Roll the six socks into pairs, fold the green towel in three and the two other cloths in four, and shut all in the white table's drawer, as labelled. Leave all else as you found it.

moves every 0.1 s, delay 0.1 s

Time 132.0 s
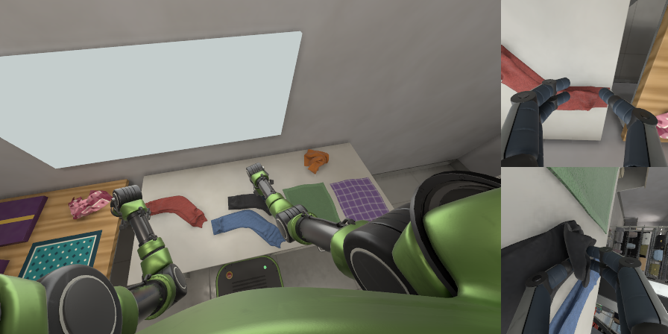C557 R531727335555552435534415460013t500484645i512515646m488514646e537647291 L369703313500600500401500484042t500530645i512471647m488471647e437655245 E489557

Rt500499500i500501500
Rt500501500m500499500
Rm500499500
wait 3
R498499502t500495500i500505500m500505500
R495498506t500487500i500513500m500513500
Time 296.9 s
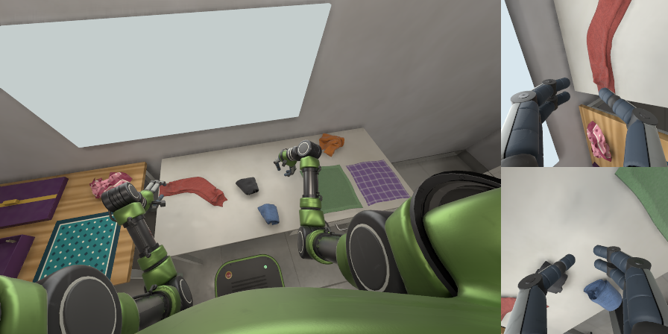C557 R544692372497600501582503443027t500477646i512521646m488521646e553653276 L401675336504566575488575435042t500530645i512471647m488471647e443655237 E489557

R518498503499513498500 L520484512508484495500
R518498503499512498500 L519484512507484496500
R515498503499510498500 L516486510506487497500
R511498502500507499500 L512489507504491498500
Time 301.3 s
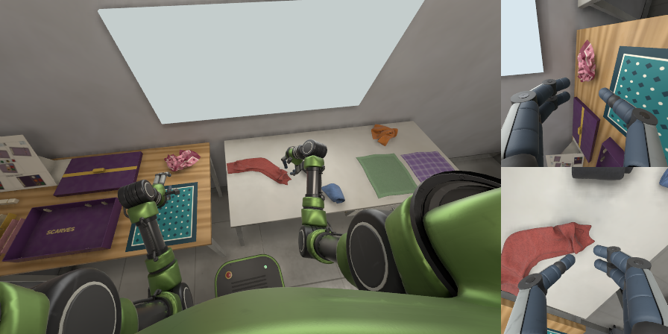C557 R552692374500600500571500430027t500477646i512521646m488521646e554653277 L408668342490558581507581442042t500530645i512471647m488471647e444655234 E489557

hold
R500503499e500504501 L500503499e500504501
R500511499e500511501 L500511499e500512501
R500520499e500520500 L500521499e500520500
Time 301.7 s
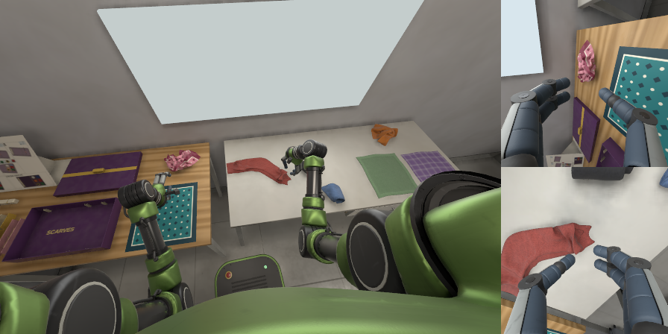C557 R552692374500600500571500430027t500477646i512521646m488521646e554653277 L408668342490558581507581442042t500530645i512471647m488471647e444655234 E489557

R500528499e500525500 L500529499e500525499
R500532499e500527499 L500532499e501527498
R500530499e500527500 L500529499e500527499
R500524499e500527501 L500524499e499527501
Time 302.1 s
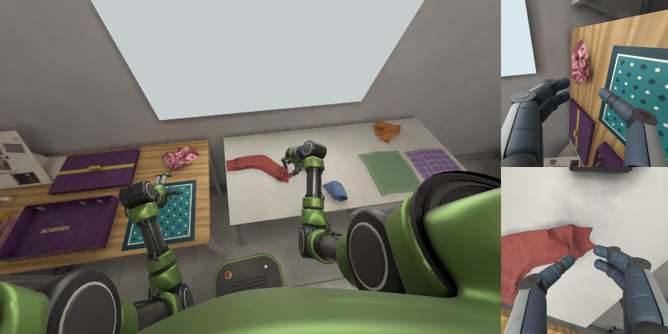C557 R552693374500600500571500430027t500477646i512521646m488521646e554652277 L408670342490558581507581442042t500530645i512471647m488471647e444654233 E489557

R500515499e500522502 L500515499e499522503
hold
hold
hold
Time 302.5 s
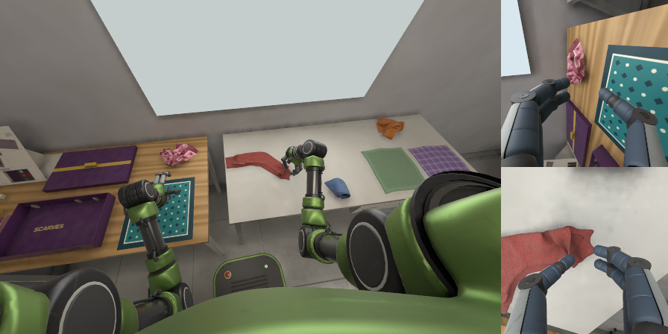C557 R552692374500600500571500430027t500477646i512521646m488521646e554653277 L408668342490558581507581442042t500530645i512471647m488471647e444655234 E489557

R500502500500499501500t500502500i500499500m500499500
R500505501501498501500t500503499
R500509503501497502500t500508498i500495499m500495499
R500512504502496502500t500502499i500499500m500499500
R500514504502496502500t500506498i500496499m500496499
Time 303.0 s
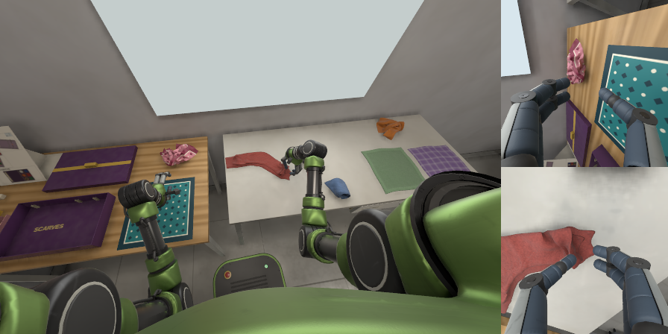C557 R552694374499600501573501431020t500482645i512519646m488519646e554653277 L408668342490558581507581442042t500530645i512471647m488471647e444655234 E489557

R499514503502496501500t500497501i500501501m500501501
R499514501501497501500
R499514501
R500515500
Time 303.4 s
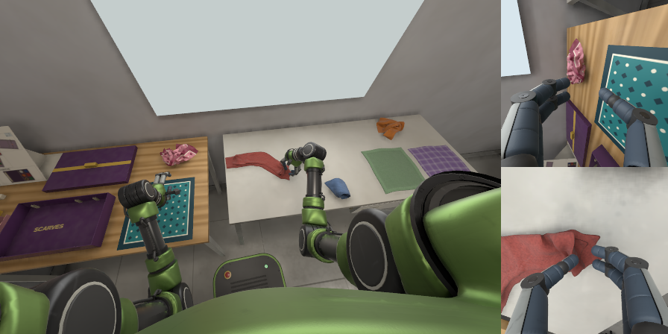C557 R551698376497600502575503434020t500482645i512519647m488519646e555653278 L408668342490558581507581442042t500530645i512471647m488471647e444655234 E489557

R501514500
R501512499
R500508499
R500505499
